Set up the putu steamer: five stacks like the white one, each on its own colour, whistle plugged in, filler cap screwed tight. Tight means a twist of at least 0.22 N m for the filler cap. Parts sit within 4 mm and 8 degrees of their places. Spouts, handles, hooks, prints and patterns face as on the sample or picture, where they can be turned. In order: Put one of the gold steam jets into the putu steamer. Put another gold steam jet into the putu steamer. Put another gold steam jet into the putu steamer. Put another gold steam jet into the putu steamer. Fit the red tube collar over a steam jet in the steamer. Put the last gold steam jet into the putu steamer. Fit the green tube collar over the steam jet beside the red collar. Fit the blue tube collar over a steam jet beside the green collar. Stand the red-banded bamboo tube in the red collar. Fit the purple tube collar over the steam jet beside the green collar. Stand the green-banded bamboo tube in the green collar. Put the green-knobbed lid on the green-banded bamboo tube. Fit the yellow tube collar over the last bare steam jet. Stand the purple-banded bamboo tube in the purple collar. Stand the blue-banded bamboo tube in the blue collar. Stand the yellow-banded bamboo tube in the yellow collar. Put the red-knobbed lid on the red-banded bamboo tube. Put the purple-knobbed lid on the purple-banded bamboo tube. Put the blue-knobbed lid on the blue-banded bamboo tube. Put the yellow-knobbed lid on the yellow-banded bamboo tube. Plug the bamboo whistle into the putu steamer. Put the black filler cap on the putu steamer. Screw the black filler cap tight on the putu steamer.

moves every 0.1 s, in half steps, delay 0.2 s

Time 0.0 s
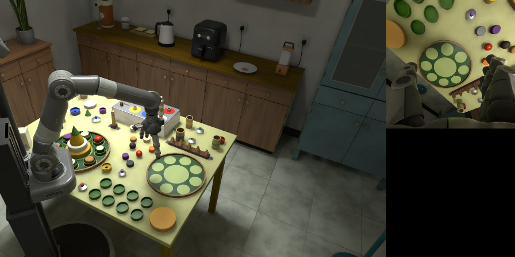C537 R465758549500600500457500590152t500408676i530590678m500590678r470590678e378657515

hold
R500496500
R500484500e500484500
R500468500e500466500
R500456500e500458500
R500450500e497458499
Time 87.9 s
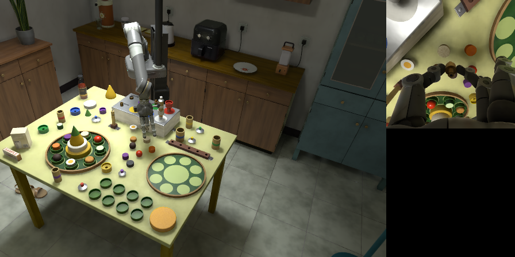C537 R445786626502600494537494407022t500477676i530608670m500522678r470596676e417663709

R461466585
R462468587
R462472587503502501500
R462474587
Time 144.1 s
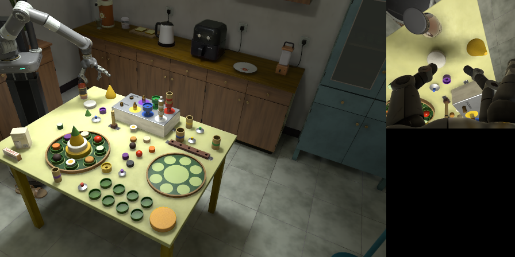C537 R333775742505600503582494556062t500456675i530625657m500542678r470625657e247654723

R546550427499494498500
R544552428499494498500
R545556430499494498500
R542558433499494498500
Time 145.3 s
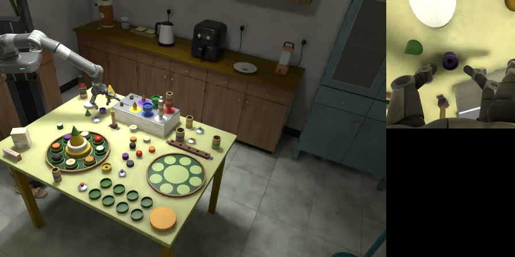C537 R355805706504600504576494565062t500456675i530625657m500542678r470625657e264691710

hold
R498510501
R497522503m500499500
R497532503t500503500i500498502m500495500r500498502
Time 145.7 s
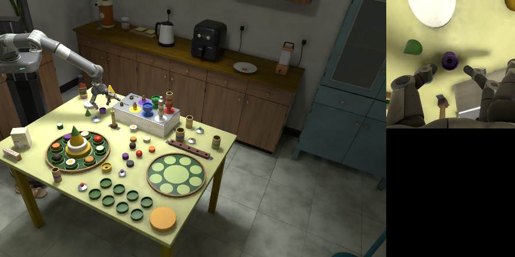C537 R355805707504600504576494565062t500456675i530625657m500542678r470625657e264691710

R498536501499498498500i500500501m500497500r500501500
R500530500t500505500m500495500
R500522500t500505500m500495500
R500510500
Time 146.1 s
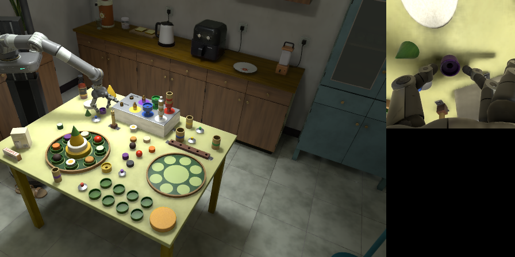C537 R355813707505600504576494565058t500458676i530625657m500539678r470625657e265694710

Rt500505500i500501499m500495500
Rt500505500m500495500
Rm500495500
R500500500t500501500m500497499
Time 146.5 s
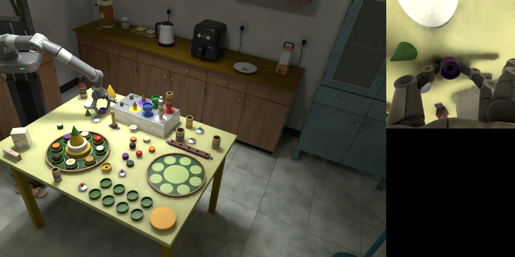C537 R355815707505600504576494565047t500463676i530623658m500533678r470624657e266696710

Rt500504499i500499501m500492498r500498502
Rt500508498i500494505m500487496r500493506
Ri500491507r500490508
Rt500509498i500491507m500487497r500491507
Ri500492506r500492506
R500500500i500492505r500492505
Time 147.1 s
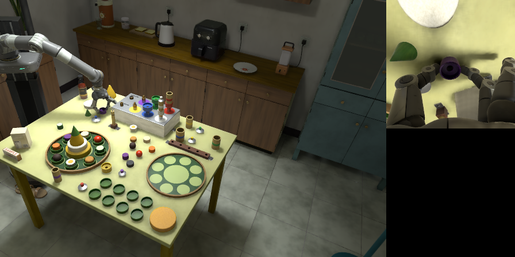C537 R355815707505600504576494565044t500464676i530616664m500531677r470616664e266696710

Ri500492505r500492505
Ri500493504r500493504
Ri500493504r500492504
R498492501
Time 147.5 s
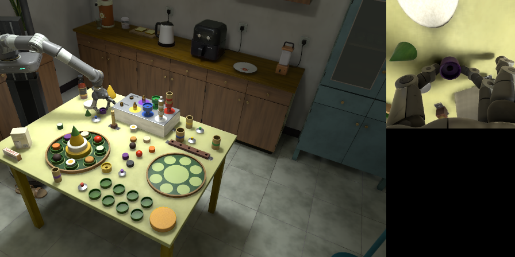C537 R355815707505600504576494565044t500464676i530607671m500531678r470607670e266696710

R498478501i500495503r500493503
R488458499500502500500i500496502r500494503
R472442495
R455430492500504500500
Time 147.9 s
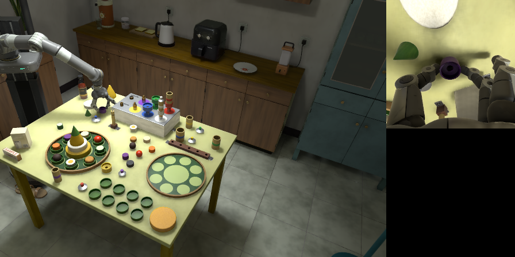C537 R355812707505600504576494565044t500464676i530600674m500531678r470599674e266694710

R441422491501506502500i500498500r500498501e447418480
R432420489501506502500
R429422488501506502500i500497501
R427422489501508502500
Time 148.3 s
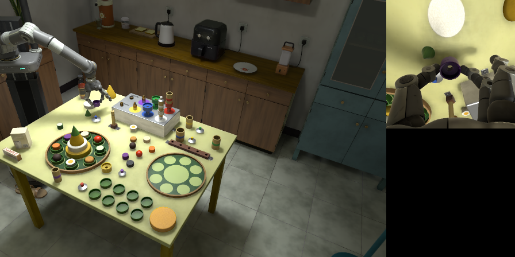C537 R344796705505600503578494562044t500464676i530597675m500531678r470595676e257679707

R425422489501508502500
R425424489501508502500
R426424487501506502500
R424426488501506502500
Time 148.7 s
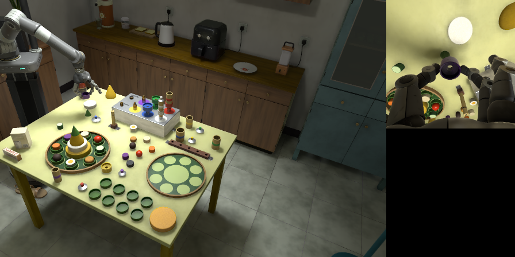C537 R328779703506600503581493558044t500464676i530594676m500531678r470595676e242660706

R423428488501508502500
R420430487501508502500
R420432487501508502500
R418442488503508503500
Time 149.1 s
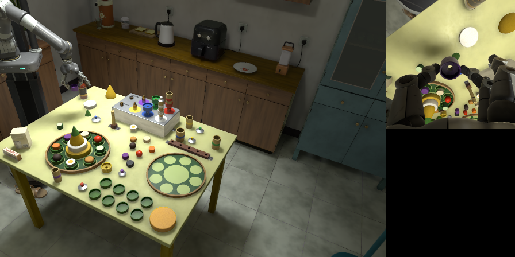C537 R311763700506600502584493553044t500464676i530594676m500531678r470595676e225644710

R420454487503508503500
R431472487501506502500
R443492490501504502500
R460508494501504502500
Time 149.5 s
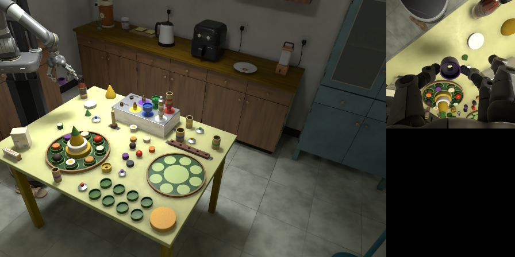C537 R293751697506600503587493548044t500464676i530594676m500531678r470595676e208633719

R478520495
R490518498
R496510500
hold
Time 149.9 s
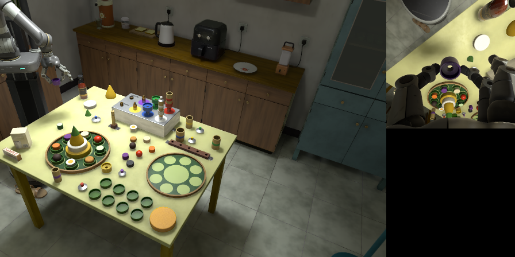C537 R285754696506600503588493546044t500464676i530594676m500531678r470595676e203630722

hold
hold
B499500499
B497500496
B493500491
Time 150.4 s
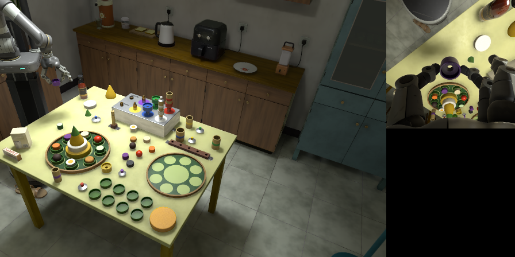C537 R285754696506600503588494546044t500464676i530594676m500531678r470595676e203631722

B489500485
B485500480
B482500476
B479501471
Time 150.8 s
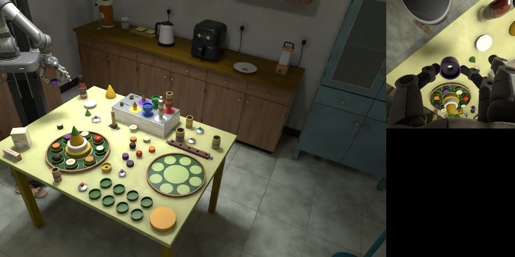C537 R283754696506600503590494544044t500464676i530594676m500531678r470595676e201631724

B475501467
R497498499 B471501463
B468501459
B466501454
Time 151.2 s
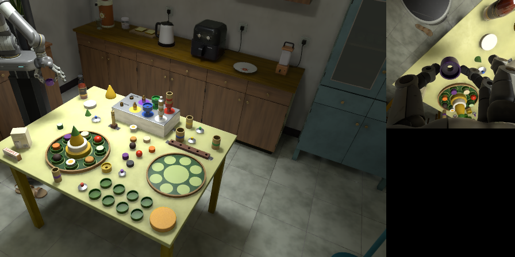C537 R273754696506600502593494535044t500464676i530594676m500531678r470595676e195631731

B463502450
B460502444
B457502442
B454503439
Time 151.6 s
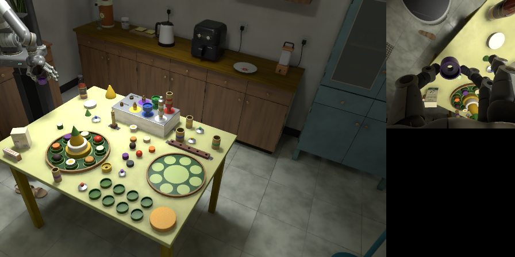C537 R259754698506600501597494522044t500464676i530594676m500531678r470595676e187631744

R500500500 B451503435
B449503432
B448504430
B446504426
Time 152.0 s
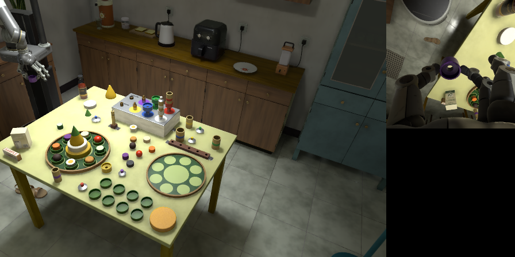C537 R241754704506600500600494503044t500464676i530594676m500531678r470595676e179631764

B444504425
B442504423
B441505421
R500500500 B440505419
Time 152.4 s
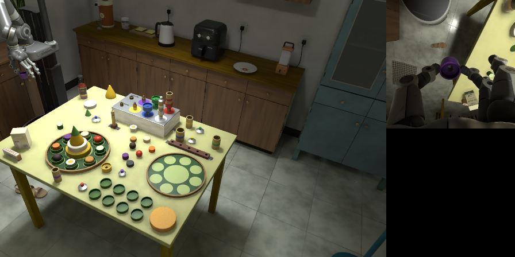C537 R221754716506600499598494480044t500464676i530594676m500531678r470595676e174631788

R498500501500502500500 B440505419
B439505419
B438505418
B438505417
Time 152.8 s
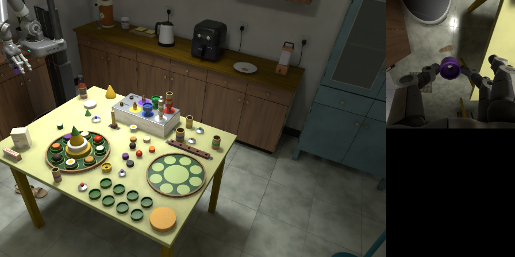C537 R203754734506600497589493455044t500464676i530594676m500531678r470595676e176631815

B438506417
B439506418
B439505420
B440505421
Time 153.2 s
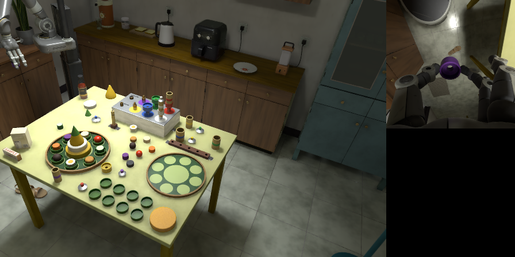C537 R189754757505600496574493433044t500464676i530594676m500531678r470595676e184631842

B440505420
B441505422
B443505425
B444505427
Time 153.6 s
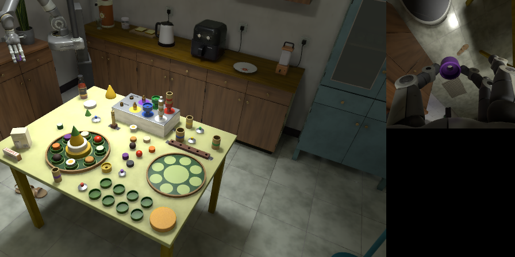C537 R182754782504600495555493417044t500464676i530594676m500531678r470595676e200631865

R499500498 B446505430
B448504434
B450504438
B452504440
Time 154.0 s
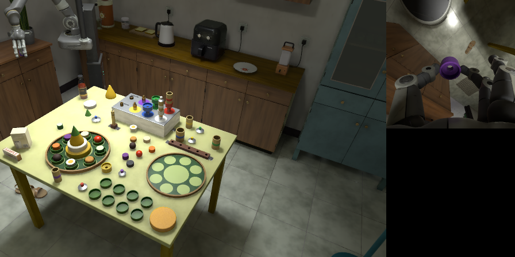C537 R181754806502600494533493406044t500464676i530594676m500531678r470595676e219631883

B455503443
B457503448
R501500497 B460502451
B463502456
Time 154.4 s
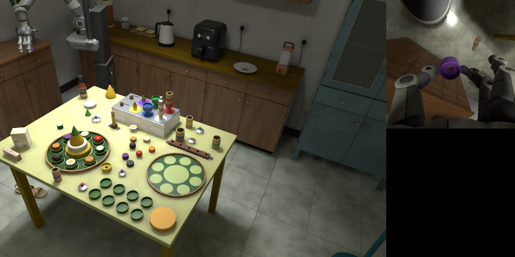C537 R186754826501600493513493401044t500464676i530594676m500531678r470595676e238631894

B466502460
B469501464
B473501469
B476501472
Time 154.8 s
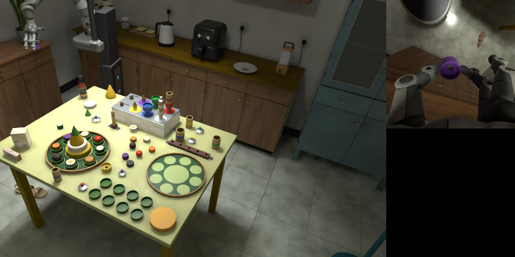C537 R192754841500600494497494400044t500464676i530594676m500531678r470595676e254631900

B479501476
B482501481
B486500485
R499500498500498500500 B490500489
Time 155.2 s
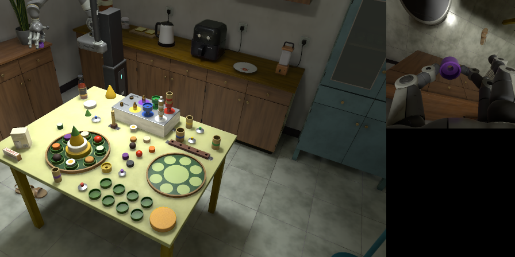C537 R198754850499600494486493401044t500464676i530594676m500531678r470595676e266631902

R499500498 B493500491
B496500494
B498500497
B497500498
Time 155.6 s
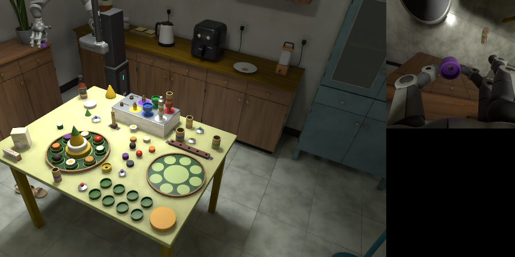C537 R201754852499600494483493402044t500464676i530594676m500531678r470595676e271631902

B493500498
B488500499
B483500501
B480500503
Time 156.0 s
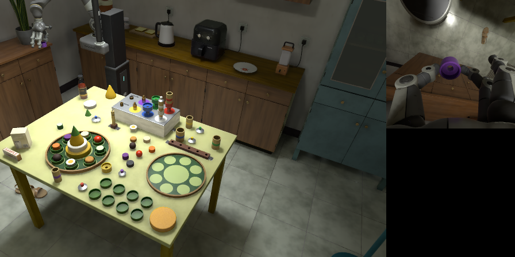C537 R202754852499600494483493402044t500464676i530594676m500531678r470595676e272631901

B476500504
B473500504
B469500504
B465500505
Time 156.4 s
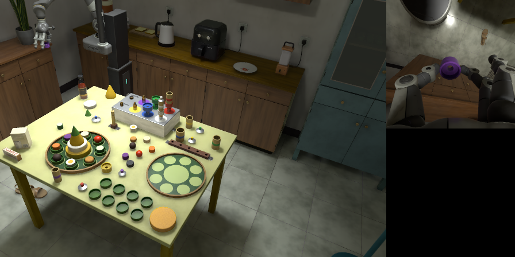C537 R210754849499600494482493402044t500464676i530594676m500531678r470595676e280631898

B462499505
B459499505
B455499503
B451499502
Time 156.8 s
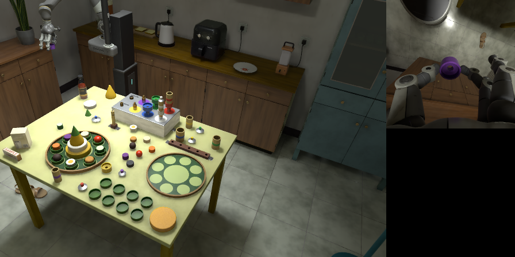C537 R224754843499600494482493402044t500464676i530594676m500531678r470595676e294631892

B449499501
B447499501
B444499500
B441499499
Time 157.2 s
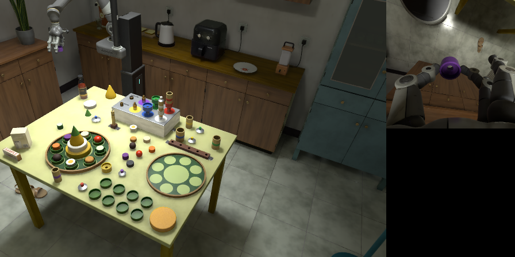C537 R244754834499600494483493402044t500464676i530594676m500531678r470595676e314631884

B438499499
B436500498
B435500498
B433500499
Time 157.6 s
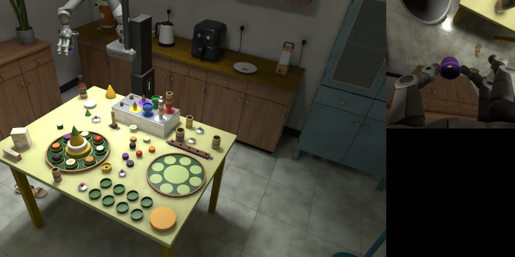C537 R268754824499600494483493402044t500464676i530594676m500531678r470595676e338631873

B431500500
B430500499
B429500500
B428500500
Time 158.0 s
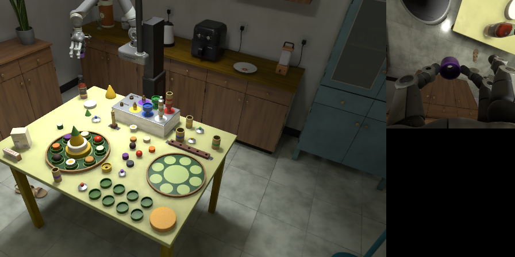C537 R292754814499600494483493402044t500464676i530594676m500531678r470595676e366631862

B427500500
B426500499
B426500499
B426500500
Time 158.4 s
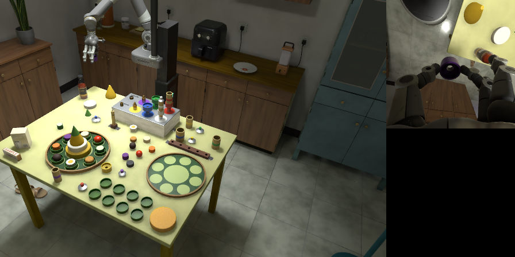C537 R325754800499600494483493402044t500464676i530594676m500531678r470595676e395631849

B426500500
B426500500
B427500500
B427500500
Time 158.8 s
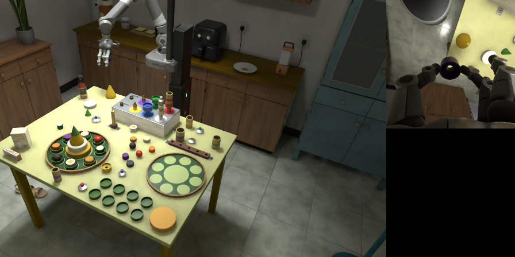C537 R355754787499600494482493402044t500464676i530594676m500531678r470595676e426631836

B428500499
B429500499
B431500500
B433500500
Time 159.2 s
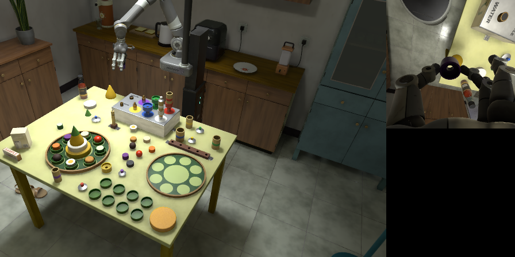C537 R385754775499600494482493402044t500464676i530594676m500531678r470595676e456631824

B434500500
B436500500
B438500500
B441500499
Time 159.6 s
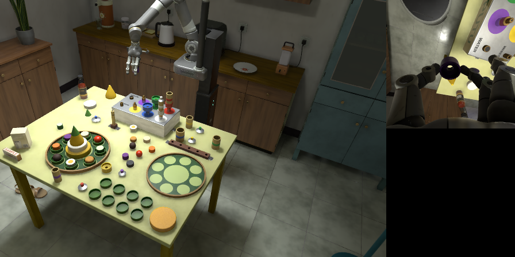C537 R413754763499600494482493402044t500464676i530594676m500531678r470595676e484631812

B443500499
B445500500
B449500500
B452500500
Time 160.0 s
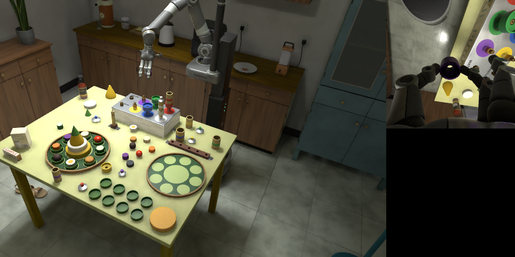C537 R438754752499600494482493402044t500464676i530594676m500531678r470595676e509631801

B455500500
B458500500
B461500500
B464500500
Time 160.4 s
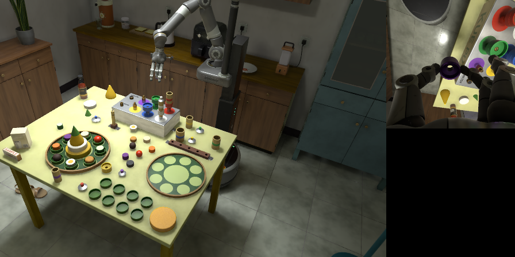C537 R458754744499600494482493402044t500464676i530594676m500531678r470595676e529631793

B468500500
B471500500
B475500500
B479500500
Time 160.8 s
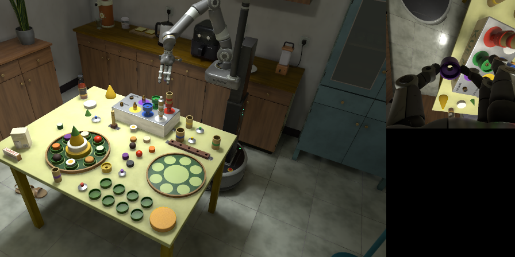C537 R473754737499600494482493402044t500464676i530594676m500531678r470595676e543631786

B484500500
B487500499
B491500499
B495500500
